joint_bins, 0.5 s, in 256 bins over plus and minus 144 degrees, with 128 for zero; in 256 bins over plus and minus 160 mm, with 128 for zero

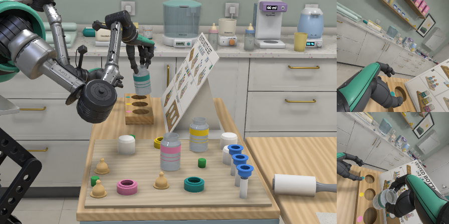R joints 39 45 -25 125 46 -84 21, 489 -164 182, 17 0 -98, 90 41 16, 34, tips 16 22 124, 24 71 125, 6 71 125, -10 43 56, -22 42 51. L joints 108 4 -137 113 -156 92 38, 504 -5 89, 80 -47 -36, -51 -86 -1, 66, tips 15 -6 124, 24 -87 126, 6 -87 125, -10 -40 66, -22 -39 60. Torso joints 316. Base. Camera -542 -1703 642, 57 76 -32, 80 -59 2

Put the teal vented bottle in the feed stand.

142 110 116 108 122 123 132 51 128 128 128 128 128 128 128 128 128 128 128 128 128 128 128 128 128 128 128 128 128 128 176 128 128 128 128 128 128 128 128 128 128 128 128 128 128 128 128 128 128 128
